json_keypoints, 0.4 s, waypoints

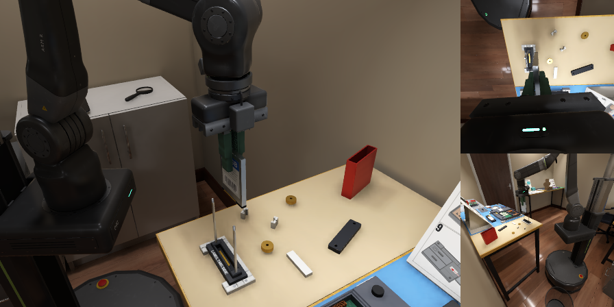R 464 -204 209, 0 0 -100, 86 51 0, 9. Base. Camera 472 -680 504, -2 86 -51, 100 0 -4
{"arm": {"points": [464.1, -204.5, 329.3, 451.8, -211.8, 209.2, 476.8, -197.0, 209.3]}, "base": [0.0, 0.0, 0.000]}

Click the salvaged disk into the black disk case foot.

{"arm": {"points": [442.5, -239.5, 346.6, 433.8, -244.1, 226.6, 451.6, -234.9, 226.6]}, "base": [-0.1, 0.0, 0.000]}
